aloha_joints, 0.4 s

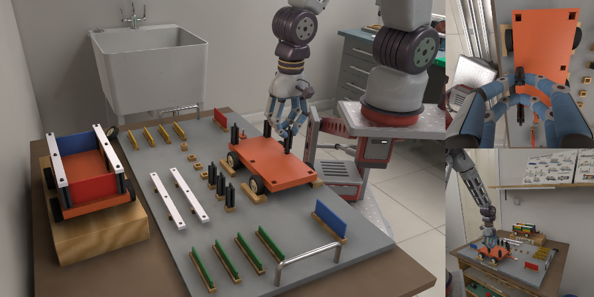R joints 58 17 134 1 30 2, 479 -321 131, 0 1 -100, 49 -87 0, 9, tips 18 -12 146, 18 13 146, -18 4 142, -18 -6 143. Torso joints 416. Base. Camera 1342 -412 546, -87 -7 -48, -8 100 1
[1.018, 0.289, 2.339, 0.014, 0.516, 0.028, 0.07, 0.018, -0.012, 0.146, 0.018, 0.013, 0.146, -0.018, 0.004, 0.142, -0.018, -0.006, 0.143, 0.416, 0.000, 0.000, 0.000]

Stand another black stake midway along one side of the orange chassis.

[1.019, 0.320, 2.345, 0.016, 0.480, 0.026, 0.00, 0.018, 0.011, 0.133, 0.018, -0.021, 0.126, -0.018, -0.020, 0.127, -0.018, 0.019, 0.127, 0.416, 0.000, 0.000, 0.000]
